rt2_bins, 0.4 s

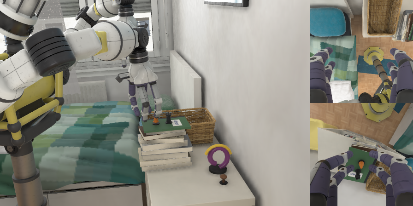R 611 118 263, 6 4 -100, -64 77 -1, 56, tips 29 -41 235, 29 40 234, -29 41 234, -29 -41 235. L 402 517 430, 0 0 -100, 33 -94 0, 202, tips 29 117 235, 29 -117 234, -29 -117 234, -29 117 234. Camera 1059 -1249 763, -27 91 -30, 96 27 -6

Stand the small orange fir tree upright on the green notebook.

0 89 97 177 128 128 128 129 128 120 128 128 137 128 128 136 128 128 120 128 128 128 128 128 128 128 0 128 128 128 128 128 128 128 128 128 128 128 128
